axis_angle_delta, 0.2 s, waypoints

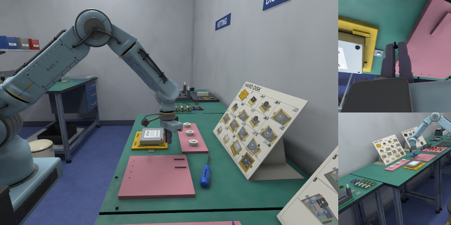R 236 -515 882, -5 -2 -100, -86 -51 5, 6. Base. Camera -508 -496 1219, 96 -3 -29, -3 -100 0

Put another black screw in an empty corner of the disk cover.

position: 0.8 1.7 1.1; rotation: -0.10 0.65 0.76 13.4; gripper: 0.0
